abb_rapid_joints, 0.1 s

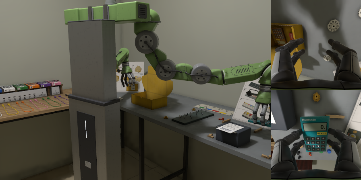R joints 61 35 37 29 45 -126 -8, 361 -701 95, 0 -1 -100, 99 -16 1, 66, tips 18 -42 147, 18 40 146, -18 40 146, -18 -42 147. L joints 21 6 74 26 71 -147 -59, 533 320 123, -4 -20 -98, 20 96 -21, 66, tips 18 41 146, 18 -41 146, -18 -41 146, -18 41 146. Torso joints 692. Base. Camera -927 -942 510, 76 62 -22, 63 -78 -1
T_ROB_R: MoveAbsJ [61.1,34.9,37.1,29.3,44.5,-125.8,-7.6], vmax, fine, tool0;
T_ROB_R: g_MoveTo 66.3;
T_ROB_R: Set_thumb [18.4,-42.4,146.6];
T_ROB_R: Set_index [18.4,39.9,146.4];
T_ROB_R: Set_middle [-18.4,40.1,146.4];
T_ROB_R: Set_ring [-18.4,-42.2,146.6];
T_ROB_L: MoveAbsJ [20.8,6.2,74.0,26.1,70.7,-147.3,-59.2], vmax, fine, tool0;
T_ROB_L: g_MoveTo 65.8;
T_ROB_L: Set_thumb [18.3,41.0,146.4];
T_ROB_L: Set_index [18.4,-40.8,146.5];
T_ROB_L: Set_middle [-18.4,-40.7,146.5];
T_ROB_L: Set_ring [-18.4,40.7,146.3];
Set_torso [692.4];
Set_base [0.0,0.0,0.0];

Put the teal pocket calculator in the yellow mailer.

T_ROB_R: MoveAbsJ [61.0,35.5,36.8,28.8,44.6,-125.8,-7.5], vmax, fine, tool0;
T_ROB_R: g_MoveTo 51.6;
T_ROB_R: Set_thumb [18.4,-25.9,144.7];
T_ROB_R: Set_index [18.4,16.7,142.1];
T_ROB_R: Set_middle [-18.4,15.3,141.6];
T_ROB_R: Set_ring [-18.4,-17.6,142.6];
T_ROB_L: g_MoveTo 66.3;
T_ROB_L: Set_thumb [18.3,41.2,146.4];
T_ROB_L: Set_index [18.4,-41.1,146.5];
T_ROB_L: Set_middle [-18.4,-41.3,146.5];
T_ROB_L: Set_ring [-18.4,41.4,146.3];
Set_base [0.0,0.1,0.0];
